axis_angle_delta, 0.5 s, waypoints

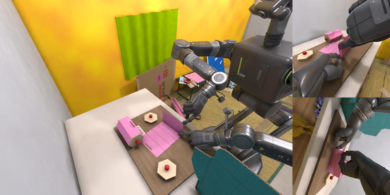R 517 21 98, 65 -52 -55, 53 83 -17, 0, tips 33 78 95, 29 110 121, 5 40 64, -10 37 59, -22 37 55. L 502 119 5, -4 -52 -85, -95 28 -13, 0, tips 33 -78 95, 29 -111 121, 5 -40 64, -10 -38 59, -21 -38 54. Base. Camera 820 456 576, -22 -77 -60, -95 32 -6

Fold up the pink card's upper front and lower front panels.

right position: 3.7 1.5 -2.3; rotation: 0.58 -0.75 0.32 0.3; thumb: 0.1 0.0 0.1; index: 0.0 0.1 0.0; middle: 0.0 0.0 0.0; ring: 0.0 0.0 0.0; little: 0.0 0.0 0.0
left position: -0.1 0.1 -0.6; rotation: 0.45 0.89 0.10 1.7; thumb: 0.0 -0.1 0.0; index: -0.5 0.7 0.2; middle: 0.0 0.0 0.0; ring: 0.0 0.0 0.0; little: 0.0 0.0 0.0
base: 0.0 0.0 0.0
